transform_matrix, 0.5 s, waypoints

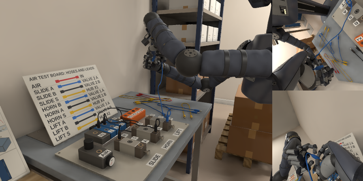R 563 -94 1137, -19 98 6, 89 15 44, 0, tips 17 36 105, 19 55 108, 7 45 63, -10 43 56, -22 42 51. L 557 -115 1147, 44 -67 -60, 86 14 48, 12, tips 18 -28 106, 17 -67 108, 6 -43 74, -10 -40 66, -21 -39 59. Base. Camera 448 938 1251, 18 -95 -25, -98 -19 0
right matrix: -0.420 0.886 -0.194 0.563 -0.139 0.149 0.979 -0.094 0.897 0.439 0.061 1.137; gripper: 0.000; thumb: 0.017 0.036 0.105; index: 0.019 0.055 0.108; middle: 0.007 0.045 0.063; ring: -0.010 0.043 0.056; little: -0.022 0.042 0.051
left matrix: 0.236 0.864 0.444 0.557 0.731 0.143 -0.668 -0.115 -0.641 0.482 -0.598 1.147; gripper: 0.012; thumb: 0.018 -0.028 0.106; index: 0.017 -0.067 0.108; middle: 0.006 -0.043 0.074; ring: -0.010 -0.040 0.066; little: -0.021 -0.039 0.059
base: 0.000 0.000 0.000

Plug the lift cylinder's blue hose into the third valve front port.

right matrix: -0.420 0.886 -0.194 0.563 -0.138 0.148 0.979 -0.094 0.897 0.438 0.060 1.137; thumb: 0.020 0.054 0.095; index: 0.024 0.035 0.091; ring: -0.010 0.044 0.055
left matrix: 0.236 0.864 0.444 0.556 0.731 0.143 -0.667 -0.115 -0.640 0.482 -0.598 1.147; thumb: 0.018 -0.029 0.107; index: 0.018 -0.066 0.108; middle: 0.007 -0.043 0.074
base: 0.000 0.000 0.001
